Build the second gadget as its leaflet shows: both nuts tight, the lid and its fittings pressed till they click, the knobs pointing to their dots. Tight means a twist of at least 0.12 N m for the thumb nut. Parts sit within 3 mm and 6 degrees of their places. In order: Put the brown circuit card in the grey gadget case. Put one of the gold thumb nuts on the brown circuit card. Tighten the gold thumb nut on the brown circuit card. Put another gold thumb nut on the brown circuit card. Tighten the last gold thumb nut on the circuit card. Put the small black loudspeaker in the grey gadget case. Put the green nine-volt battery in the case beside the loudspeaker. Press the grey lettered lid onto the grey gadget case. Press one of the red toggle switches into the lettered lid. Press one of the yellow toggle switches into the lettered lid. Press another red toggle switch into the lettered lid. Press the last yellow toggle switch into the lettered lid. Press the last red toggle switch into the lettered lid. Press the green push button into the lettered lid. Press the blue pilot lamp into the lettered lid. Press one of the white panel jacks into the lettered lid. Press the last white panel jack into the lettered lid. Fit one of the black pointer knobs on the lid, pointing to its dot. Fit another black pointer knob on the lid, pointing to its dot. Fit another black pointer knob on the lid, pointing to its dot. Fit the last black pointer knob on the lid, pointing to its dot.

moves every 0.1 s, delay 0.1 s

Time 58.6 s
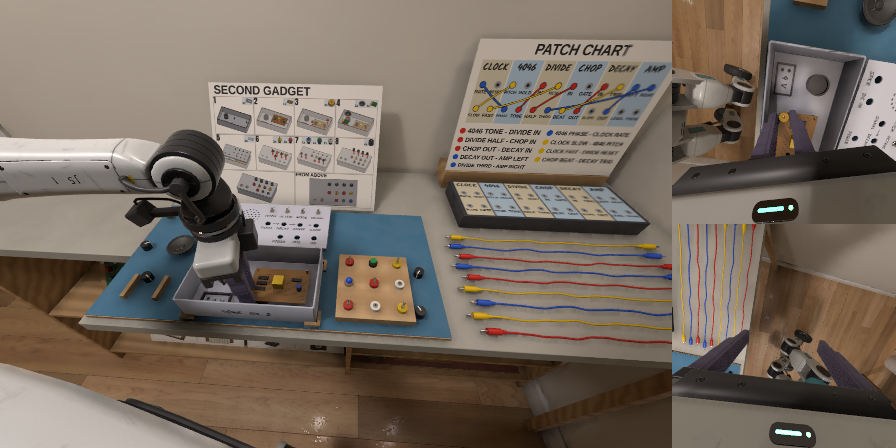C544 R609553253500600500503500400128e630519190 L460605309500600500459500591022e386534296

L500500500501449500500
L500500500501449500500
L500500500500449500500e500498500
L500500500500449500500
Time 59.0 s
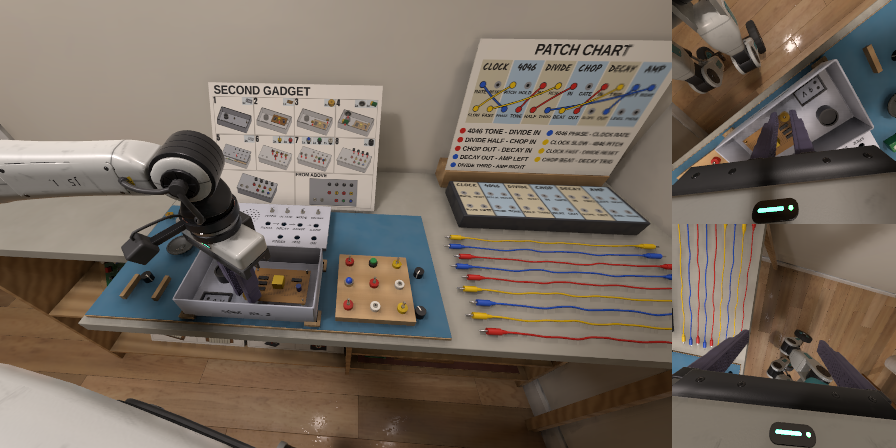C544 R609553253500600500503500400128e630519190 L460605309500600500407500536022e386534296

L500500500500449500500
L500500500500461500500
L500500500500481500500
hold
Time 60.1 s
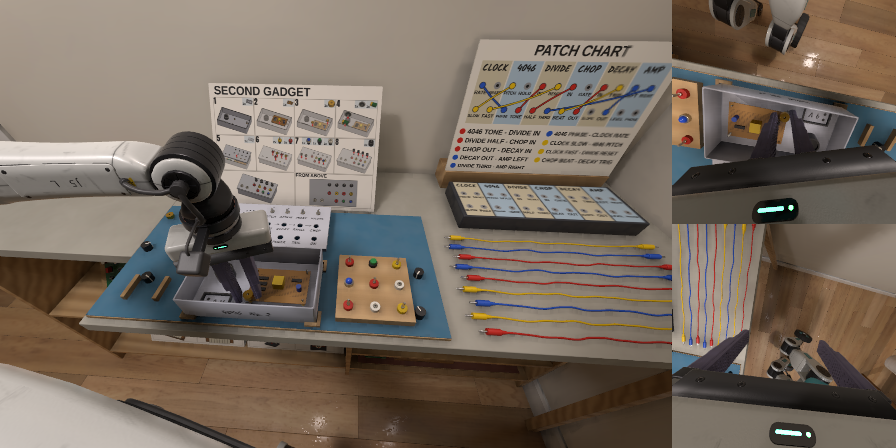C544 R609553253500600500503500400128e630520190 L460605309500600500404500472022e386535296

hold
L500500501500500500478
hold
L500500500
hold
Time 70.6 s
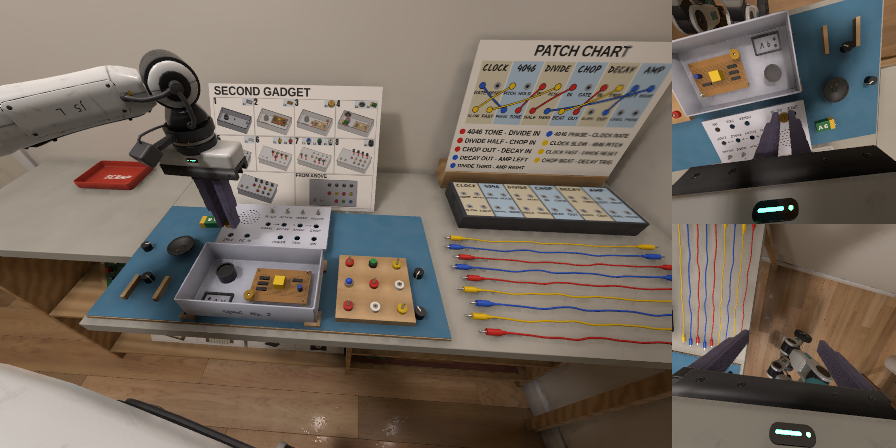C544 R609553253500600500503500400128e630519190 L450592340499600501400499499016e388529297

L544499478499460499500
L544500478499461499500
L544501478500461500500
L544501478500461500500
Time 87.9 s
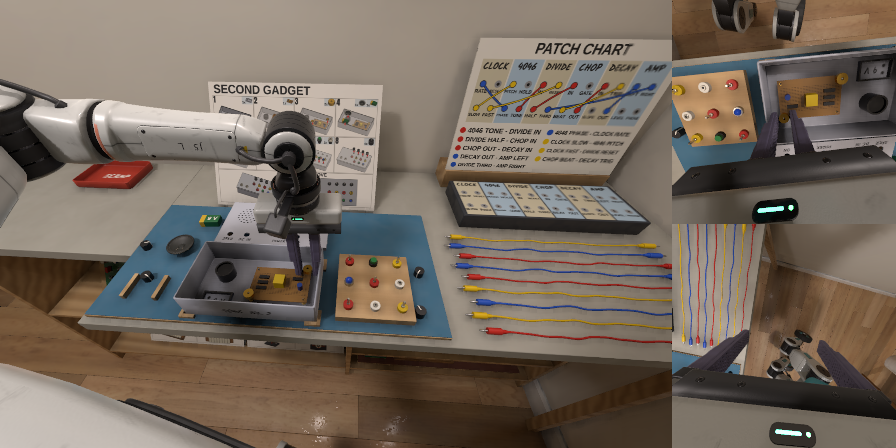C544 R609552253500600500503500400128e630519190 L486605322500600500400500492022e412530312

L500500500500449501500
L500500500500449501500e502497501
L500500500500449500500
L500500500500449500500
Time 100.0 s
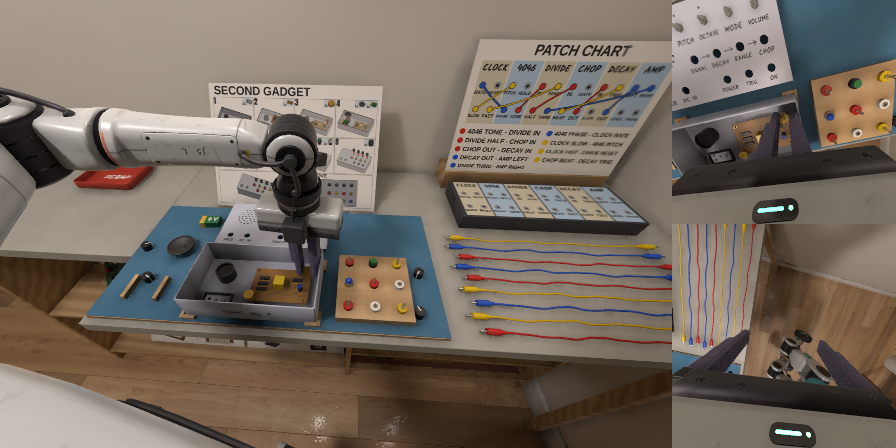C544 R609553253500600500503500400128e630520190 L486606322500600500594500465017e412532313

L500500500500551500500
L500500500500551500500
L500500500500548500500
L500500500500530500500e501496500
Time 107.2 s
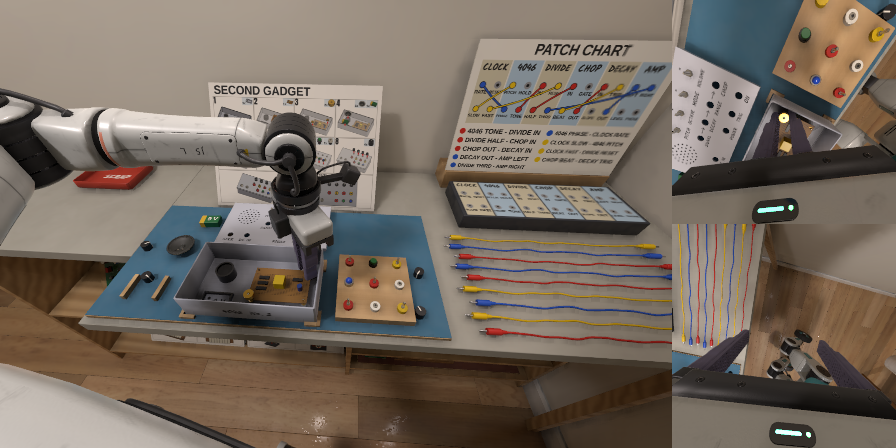C544 R609553253500600500503500400128e630519190 L486605322500600500536500407018e412533313

L500500500500510500500
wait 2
L500500500500500500515
L500500500500500500505
hold
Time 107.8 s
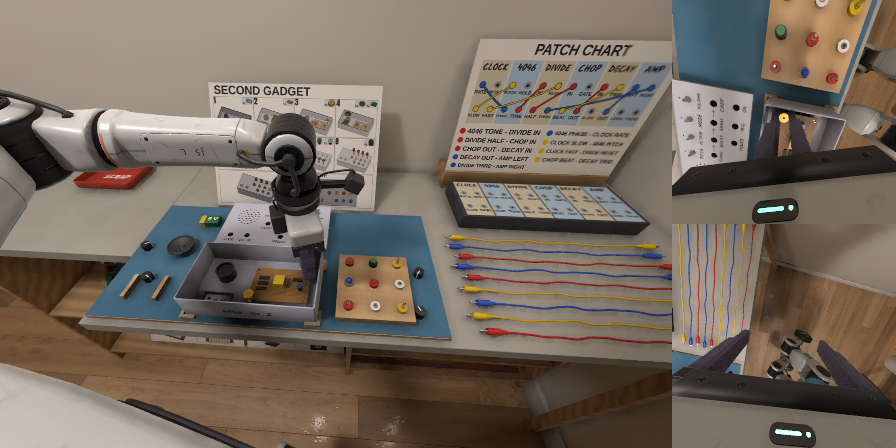C544 R609553253500600500503500400128e630519190 L486605322500600500527500404017e412533313

hold
hold
hold
hold
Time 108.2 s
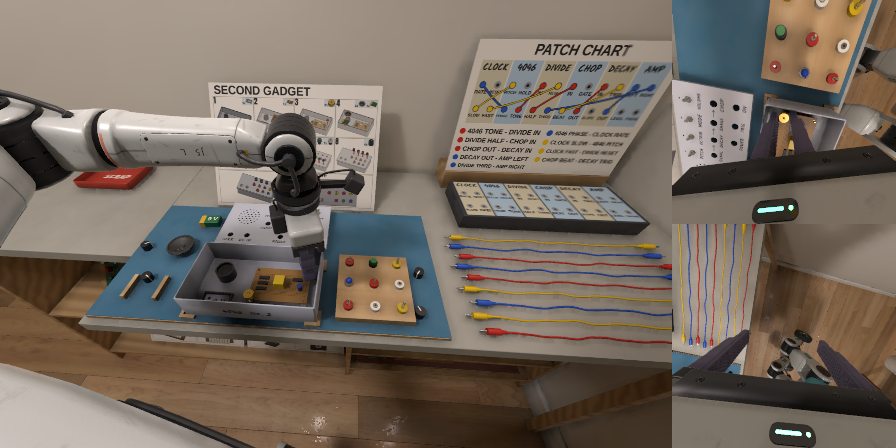C544 R609553253500600500503500400128e630519190 L486605322500600500527500404022e412533313

hold
L500498500e501494500
L500493500e501494500
L497484501500498500500e496493498
L491472502500493500500e490489495
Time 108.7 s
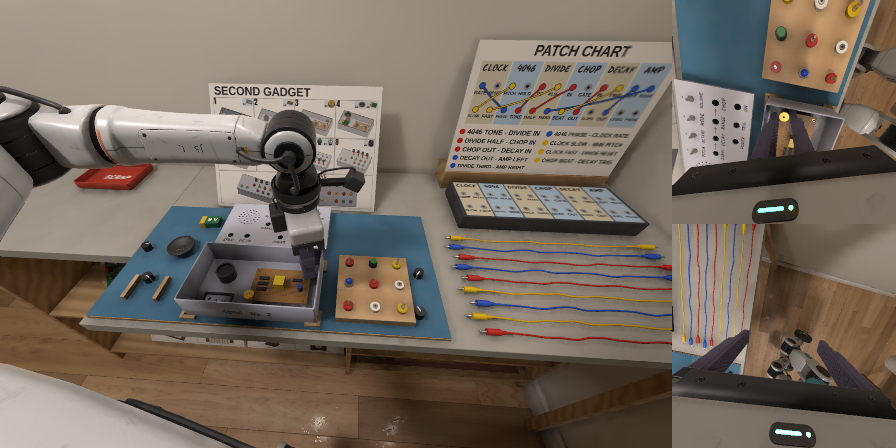C544 R609553253500600500503500400128e630520190 L486604322500600500527500404022e412532313

L479471506500485500500e481487490
L463481510500475500500
L453492512499467500500
L449497513499465500500
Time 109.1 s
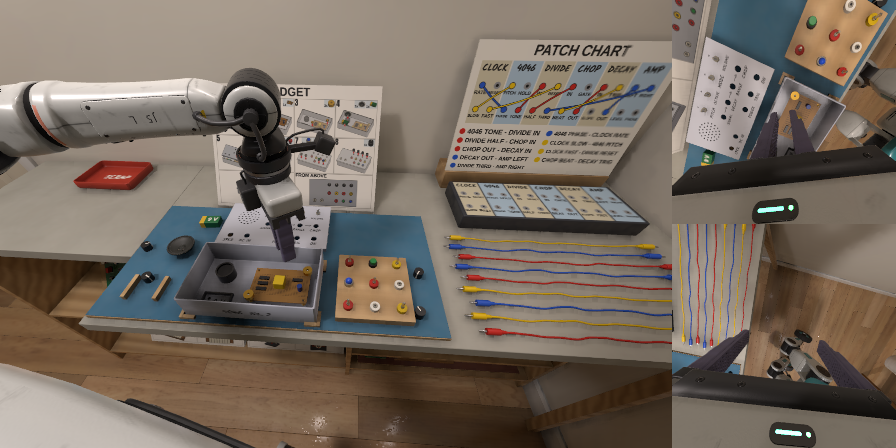C544 R609553253500600500503500400128e630519190 L474593326500600501554500416022e403527308

L449499513500465500500
L450500513500465501500
L450500514500465501500
L449500514500465501500
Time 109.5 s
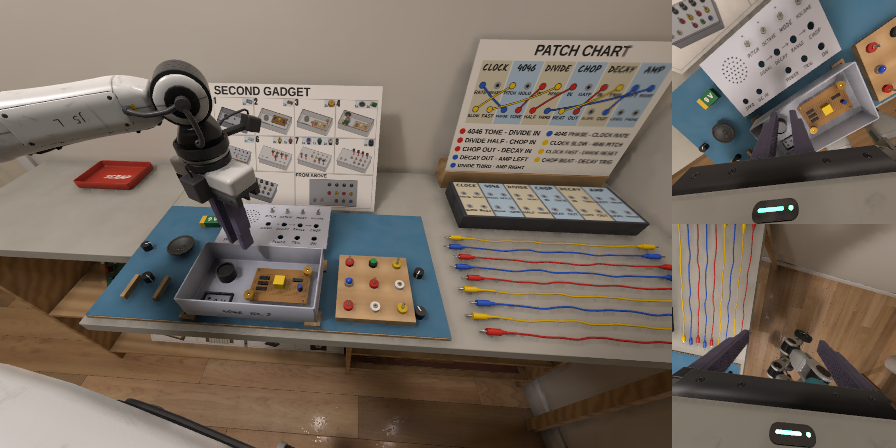C544 R609553253500600500503500400128e630520190 L451593331500600500590500456022e387530296

L449500513500465501500
L450500513500465501500
L450502514500465500500
L452505513500466500500
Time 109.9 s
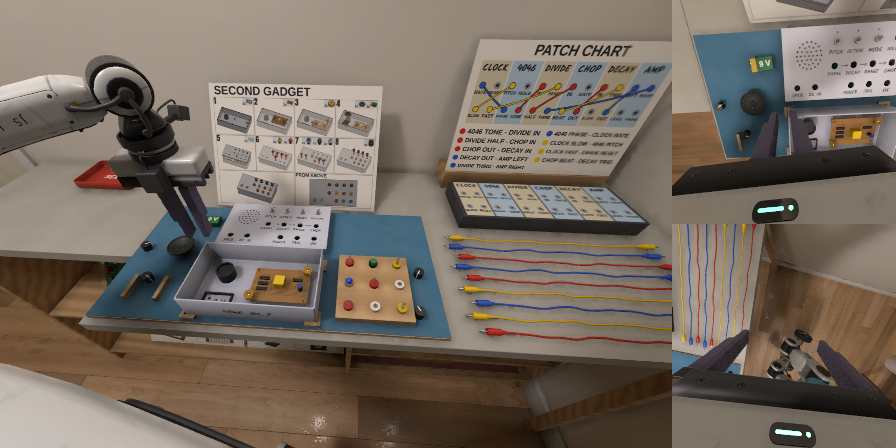C544 R609553253500600500503500400128e630519190 L429593337500600500600500509022e377532285

L462513510500473501500
L477524506500484501500
L489525503500493501500
L496515501
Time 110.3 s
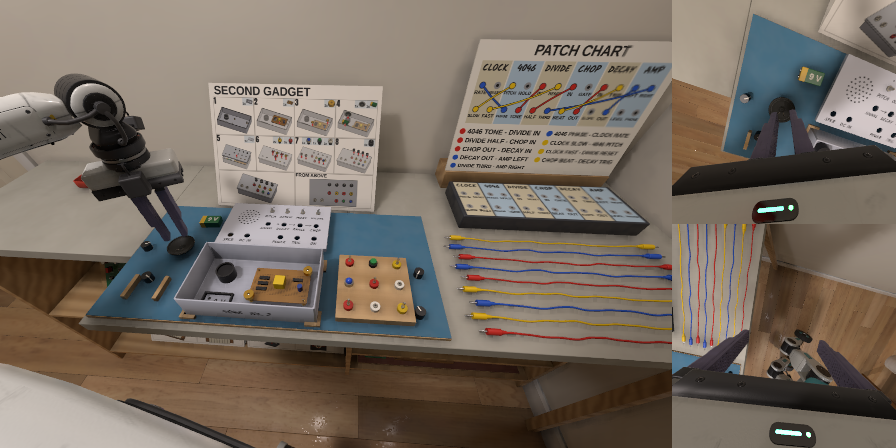C544 R609553253500600500503500400128e630519190 L415600341500600499590500543022e373535279

L500505500501500500500
L501501500
hold
hold
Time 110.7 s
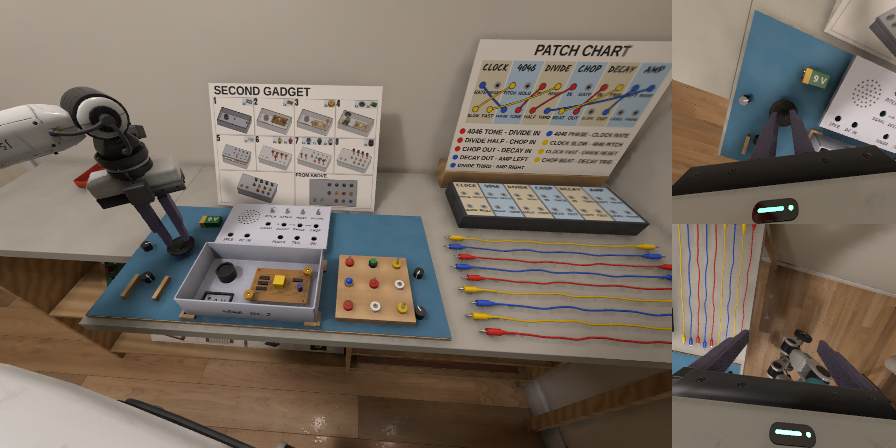C544 R609553253500600500503500400128e630519190 L414603341500600500590500543022e373535278

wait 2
L500500500500500500540
L500500500500500500540
L500500500500500500540
L500500500500500500534
hold
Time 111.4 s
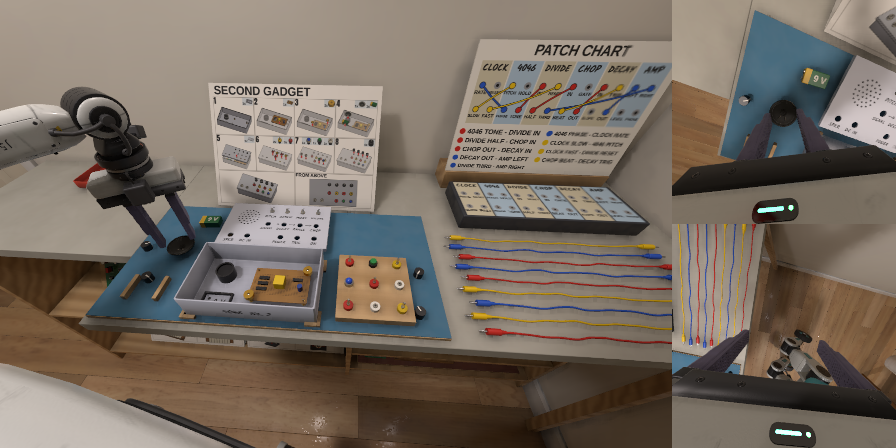C544 R609553253500600500503500400128e630519190 L414603341500600500590500543062e373535278

hold
hold
hold
L500504500
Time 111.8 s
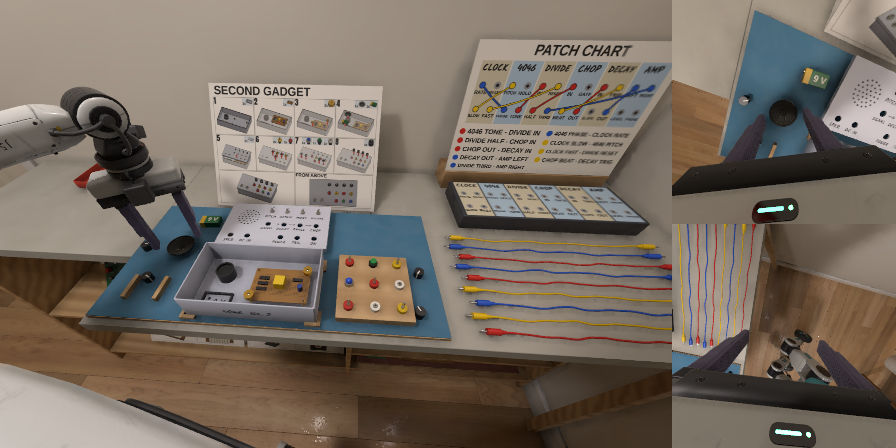C544 R609553253500600500503500400128e630519190 L414603341500600500590500543070e373535278

L499511500
L499514501
L499512500
L500507500
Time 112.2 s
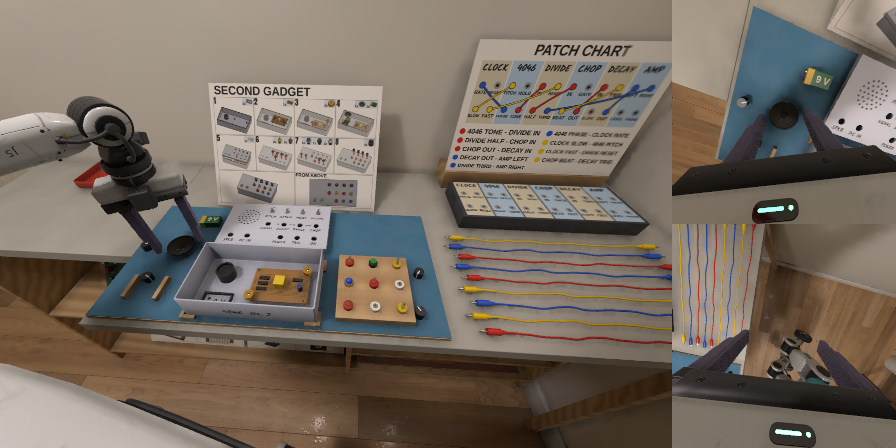C544 R609553253500600500503500400128e630519190 L414607341500600500590500543070e373536278

L500503500
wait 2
L500500500500500500460
L500500500500500500460
L500500500500500500460
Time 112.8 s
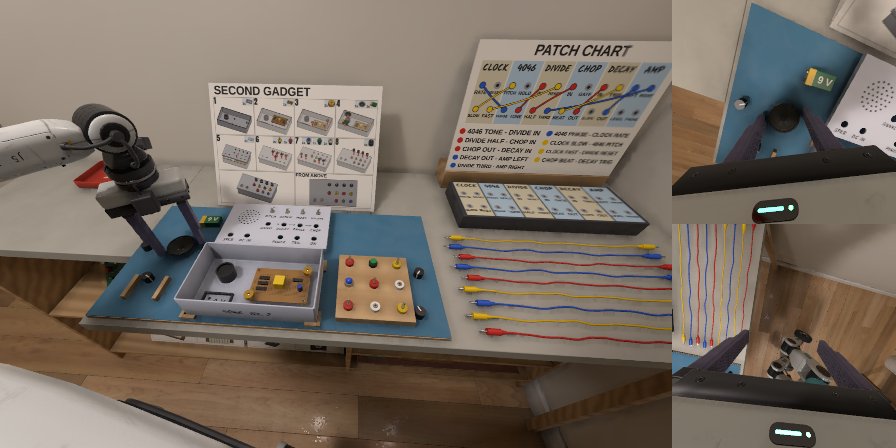C544 R609553253500600500503500400128e630519190 L414609341500600500590500543070e373536278

hold
L500500500500500500460
L500500500500500500490
L500499500500500500490
L500495500500500500490
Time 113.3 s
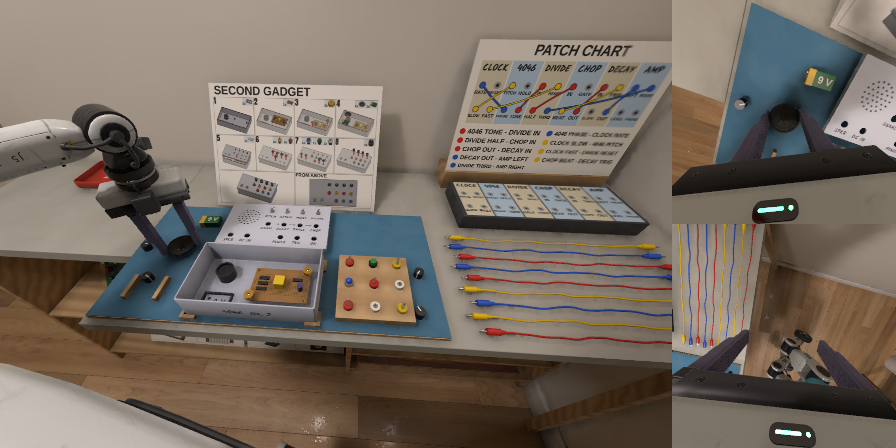C544 R609553253500600500503500400128e630519190 L414609341500600500590500543056e373536278

L500489500
L502478498500501500500
L506468496500503500500e501493500
L516466491500508500500e503492503
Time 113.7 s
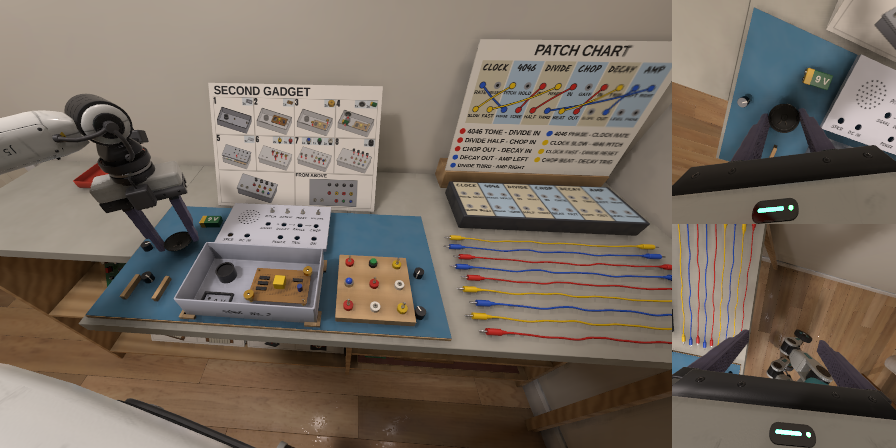C544 R609553253500600500503500400128e630519190 L415602341500600501591500542056e373535278

L526470486499513500500e504493506
L533481480499517501500e505495508
L537491477499520500500
L539498477499521500500
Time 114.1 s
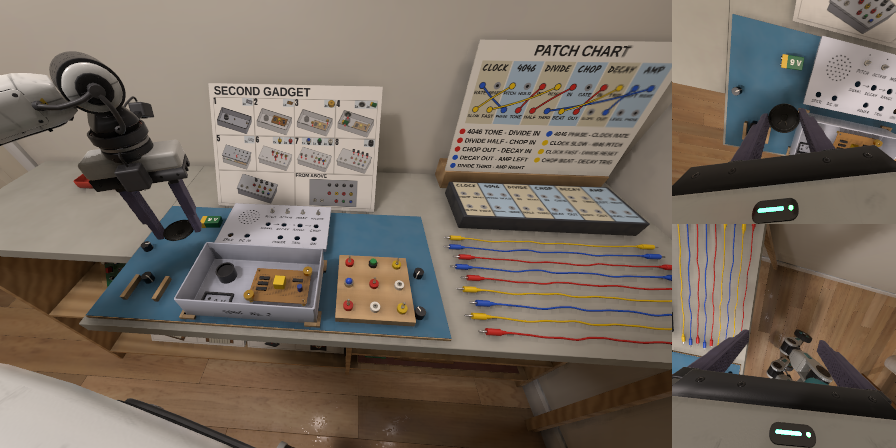C544 R609553253500600500503500400128e630519190 L425591335499600500597500526056e374533280

L539501477500520499500
L535508479500517499500
L527515484499514499500
L515518491499508500500
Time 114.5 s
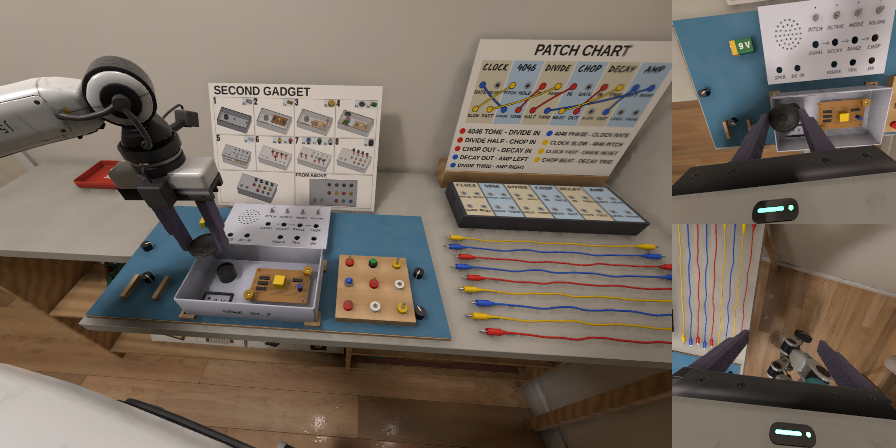C544 R609553253500600500503500400128e630519190 L442593324499600501600501493056e379532287

L505517497
L501512500
L500507501500500499500
hold
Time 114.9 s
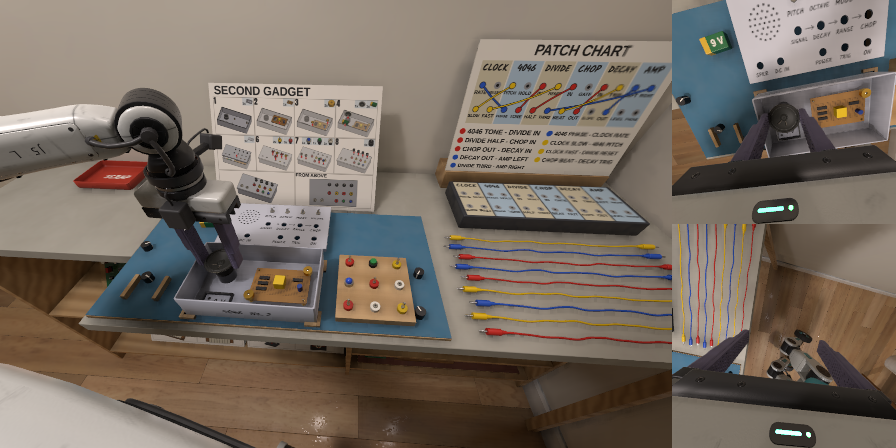C544 R609553253500600500503500400128e630519190 L445599323500600500599500489056e379533287

hold
hold
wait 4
L499504499
L499508499
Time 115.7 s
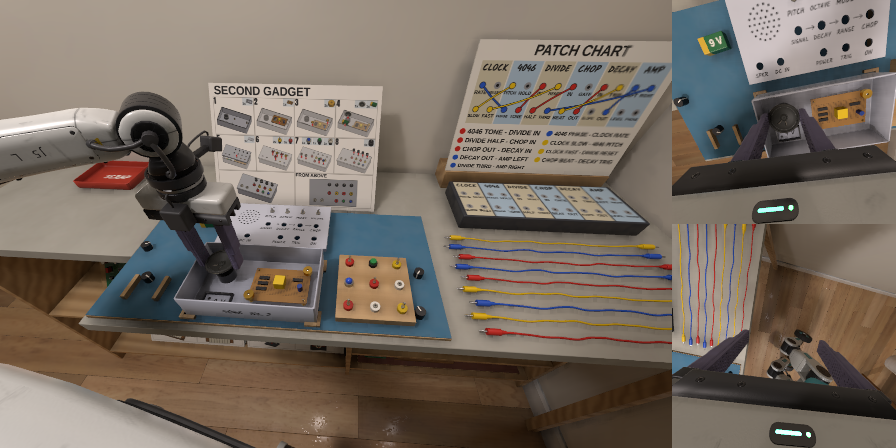C544 R609553253500600500503500400128e630519190 L445600323500600500599500489056e379533287

L499510500
L500508500
L500505500
hold
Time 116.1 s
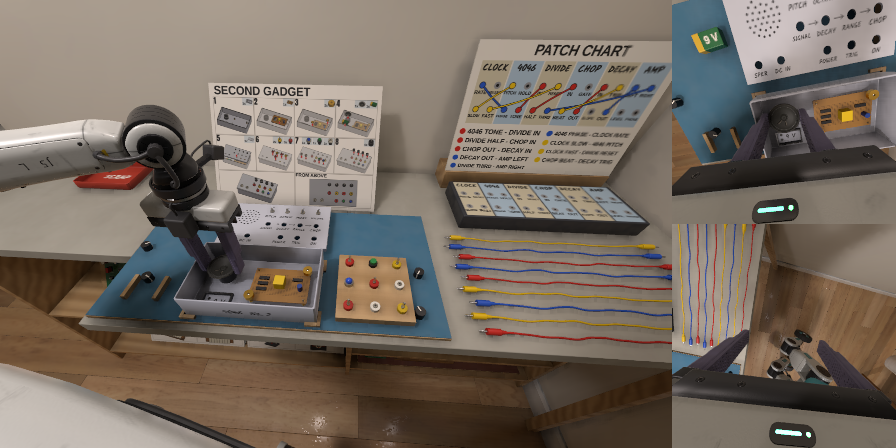C544 R609553253500600500503500400128e630519190 L445603323500600500599500489056e379534287

L500501500
hold
L500501500500500500514
L500501500500500500506
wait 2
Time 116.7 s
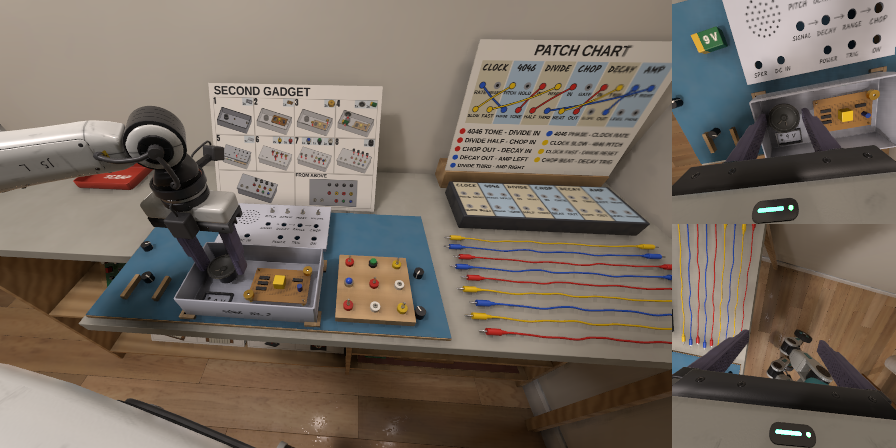C544 R609553253500600500503500400128e630519190 L445603323500600500599500489069e379534287

hold
hold
L500498500
L500487500
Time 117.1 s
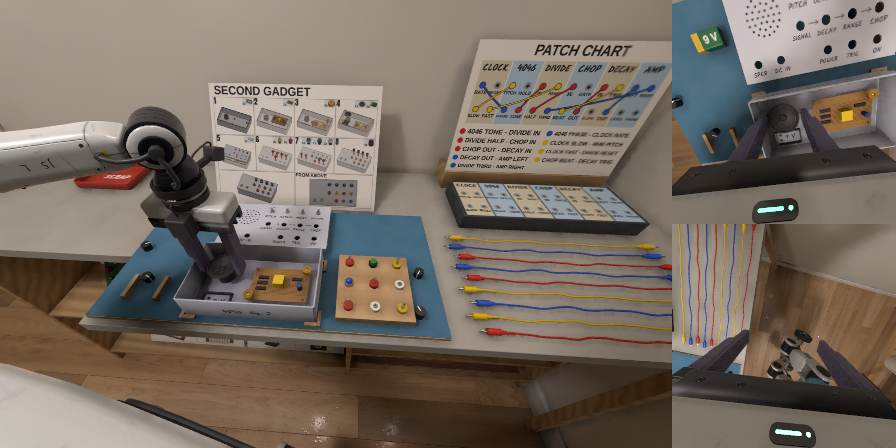C544 R609553253500600500503500400128e630519190 L445603323500600500599500489062e379534287

L500474501e501490500
L496468508500499500500
L490468517
L484480529500498500500
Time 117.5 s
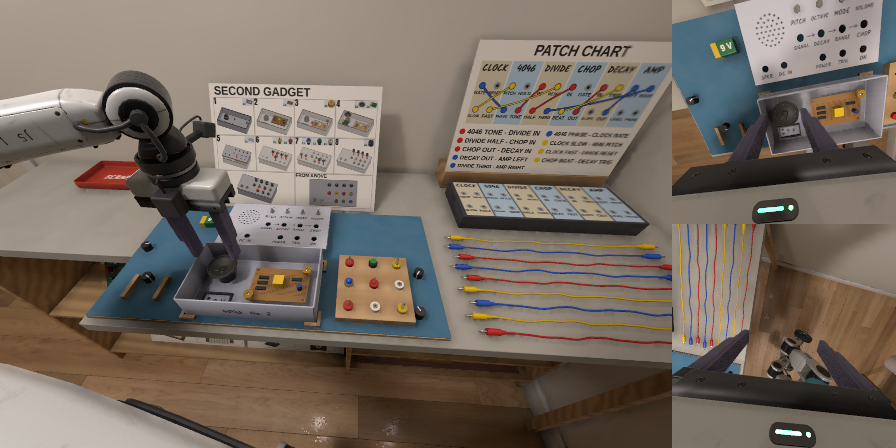C544 R609553253500600500503500400128e630519190 L443592325500600500599500490062e379531287

L479493538500497500500
L476499542500496500500
L476500543500496501500
L476502542501496501500
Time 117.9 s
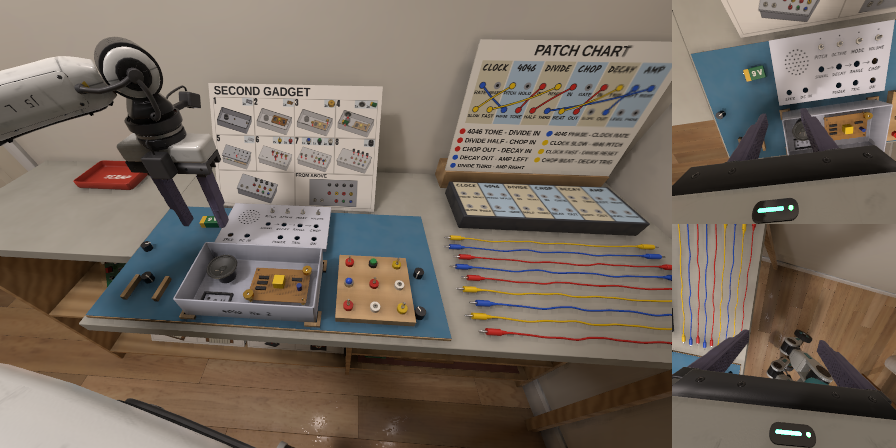C544 R609553253500600500503500400128e630520190 L434589342501600499600499495062e380530289

L477505541501497501500
L480513535501497500500
L485523528
L490529517501499501500
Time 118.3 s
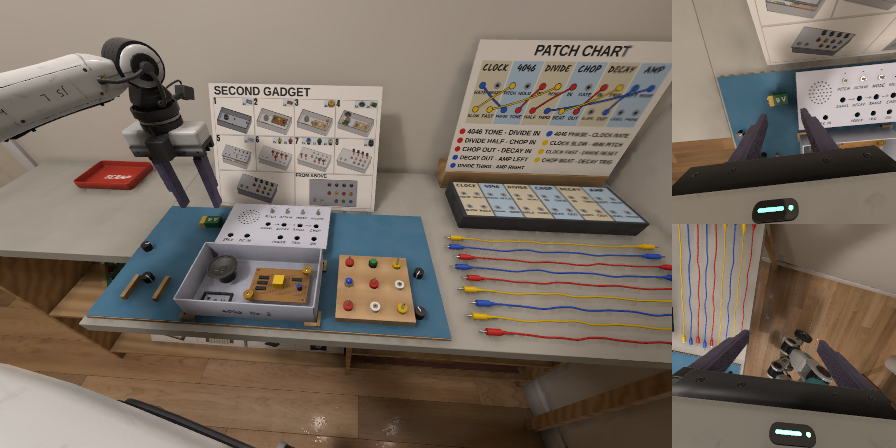C544 R609553253500600500503500400128e630520190 L424594359501600499600499499062e386532295

L496529508
L499520503e501502501
L500510501
hold
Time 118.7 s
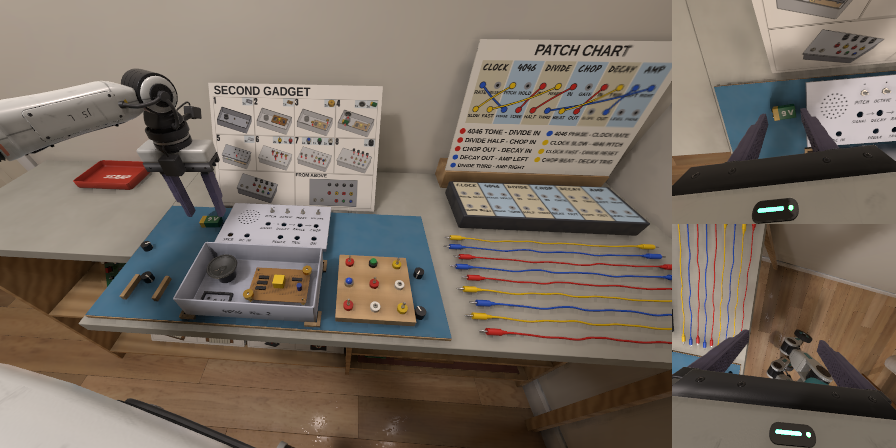C544 R609553253500600500503500400128e630519190 L423603362500600500600500500062e387533296

hold
hold
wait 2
L499508500500499500500
L498516500
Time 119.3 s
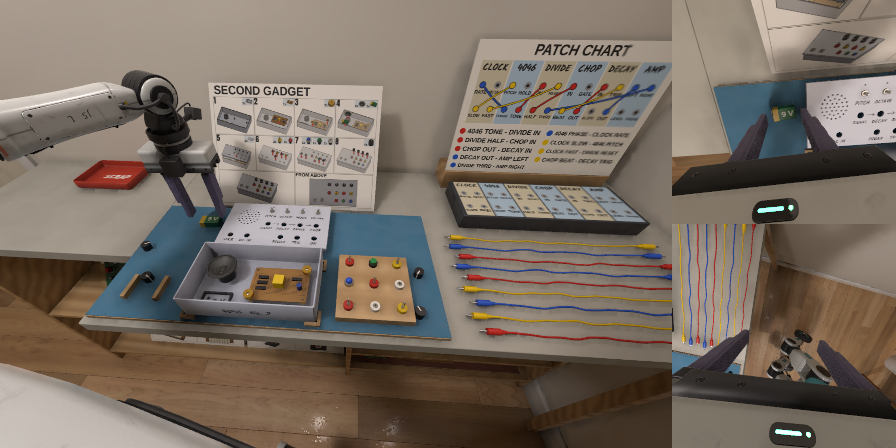C544 R609553253500600500503500400128e630519190 L423604362500600500600500500062e386533296

L498515500500499500500
L499509500
L500504500
hold
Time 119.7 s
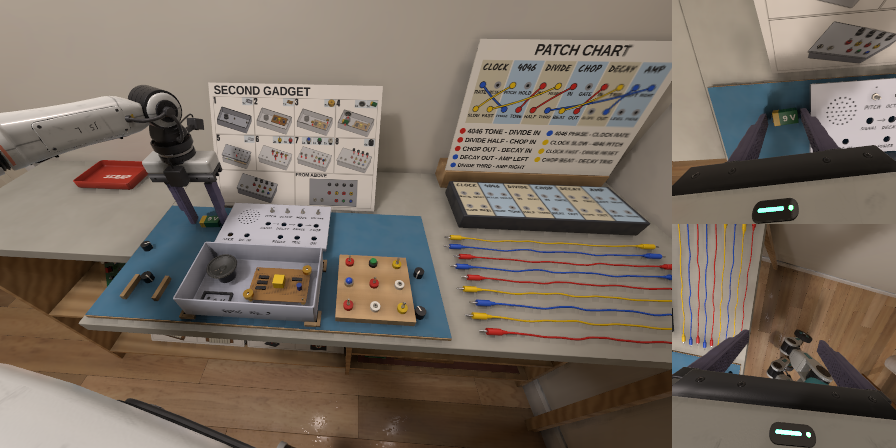C544 R609553253500600500503500400128e630519190 L423609362500600500600500501062e386535296

hold
L500500500500500500460
L500500500500500500460
L500500500500500500460
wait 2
L500500500500500500460
